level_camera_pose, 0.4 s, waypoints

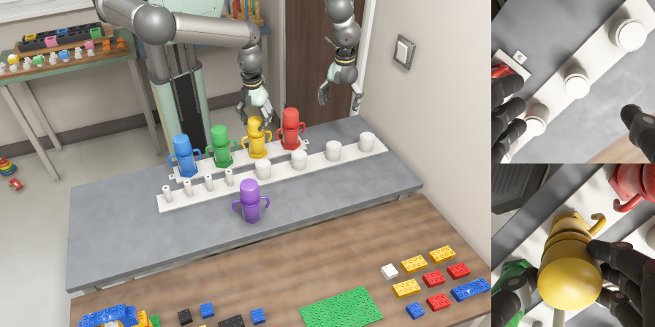R -22 781 1047, 2 100 -1, 94 -2 -35, 50, tips 0 -37 144, 23 20 146, 0 31 147, -23 22 146. L 257 720 1045, 1 100 0, 84 0 -55, 85, tips 0 52 145, 23 -50 146, 0 -50 147, -23 -50 146. Base. Camera 933, -5 68 73, 100 7 0
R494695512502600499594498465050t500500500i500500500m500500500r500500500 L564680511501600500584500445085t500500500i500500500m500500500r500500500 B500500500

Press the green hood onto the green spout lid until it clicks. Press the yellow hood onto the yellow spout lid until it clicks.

R494694512501600500594499465054t500497500i500504500m500504500r500504500
